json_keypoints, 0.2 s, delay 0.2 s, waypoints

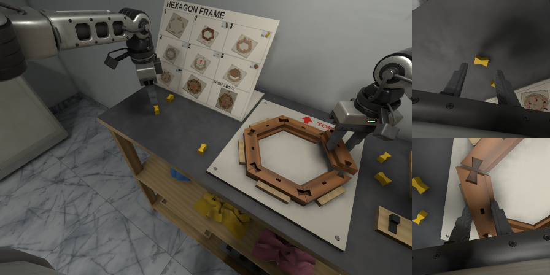R 502 -234 66, 0 0 -100, -17 98 0, 33. L 575 315 71, 0 0 -100, 85 52 0, 46. Base. Camera 116 19 443, 65 16 -75, 25 -97 0
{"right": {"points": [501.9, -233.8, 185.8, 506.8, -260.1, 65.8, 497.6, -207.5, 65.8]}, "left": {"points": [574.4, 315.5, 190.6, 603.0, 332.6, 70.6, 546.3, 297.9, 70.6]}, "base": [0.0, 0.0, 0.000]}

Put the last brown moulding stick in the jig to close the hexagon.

{"right": {"points": [500.6, -235.6, 184.3, 505.1, -256.6, 64.3, 497.5, -214.1, 64.4]}, "left": {"points": [574.4, 314.2, 190.3, 602.8, 331.6, 70.3, 546.2, 296.7, 70.3]}}
